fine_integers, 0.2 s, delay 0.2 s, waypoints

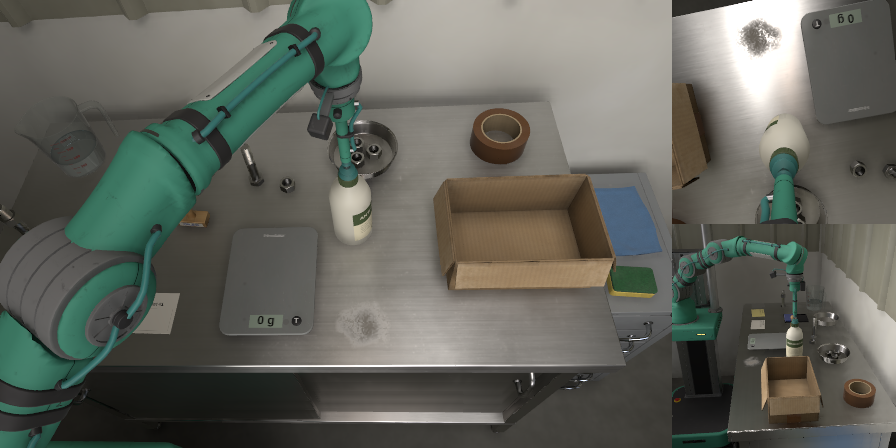R 454 590 168, 1 2 -100, -100 2 -1, 0. Camera 499 89 829, -8 53 -85, 100 2 -8
45408,59013,16770,-21806,22263,71,0

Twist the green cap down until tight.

45239,58656,13423,-17549,26015,33,0
